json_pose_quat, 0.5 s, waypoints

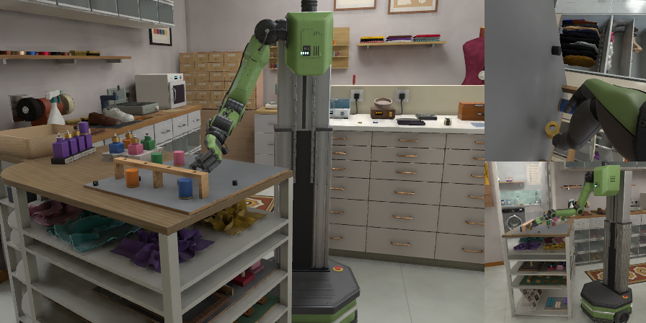R 587 -408 932, 46 -71 -53, 84 55 0, 29, tips 15 16 125, 15 77 126, 6 43 74, -10 40 67. Base. Camera 1801 -215 1260, -97 -4 -24, -3 100 -2
{"arm": {"position": [0.587, -0.408, 0.932], "rotation": [0.426, 0.416, 0.770, -0.231], "gripper": 0.029, "thumb": [0.015, 0.016, 0.125], "index": [0.015, 0.077, 0.126], "middle": [0.006, 0.043, 0.074], "ring": [-0.010, 0.040, 0.067]}, "base": [0.000, 0.000, 0.000]}

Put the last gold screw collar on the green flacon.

{"arm": {"position": [0.609, -0.439, 0.909], "rotation": [0.434, 0.422, 0.759, -0.240], "middle": [0.006, 0.044, 0.074], "ring": [-0.010, 0.040, 0.066]}}
